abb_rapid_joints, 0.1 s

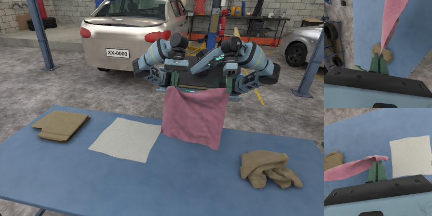R joints 156 21 -69 79 -90 113 59, 544 -116 1195, 45 0 -89, 1 -100 0, 3. L joints 163 24 -81 81 96 -110 -33, 540 143 1194, 44 9 -89, -90 1 -44, 2. Torso joints 286. Base. Camera 1420 1 1588, -84 -17 -51, -21 98 2
T_ROB_R: MoveAbsJ [155.9,20.7,-68.8,79.0,-89.7,113.0,58.7], vmax, fine, tool0;
T_ROB_R: g_MoveTo 2.6;
T_ROB_L: MoveAbsJ [163.2,24.0,-80.7,80.6,96.4,-110.2,-32.8], vmax, fine, tool0;
T_ROB_L: g_MoveTo 2.1;
Set_torso [285.8];
Set_base [0.0,0.0,0.0];

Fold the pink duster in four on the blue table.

T_ROB_R: MoveAbsJ [157.9,22.2,-70.7,83.2,-84.3,112.8,63.0], vmax, fine, tool0;
T_ROB_R: g_MoveTo 0.0;
T_ROB_L: MoveAbsJ [163.7,26.4,-79.6,85.5,99.5,-112.1,-29.6], vmax, fine, tool0;
T_ROB_L: g_MoveTo 5.3;
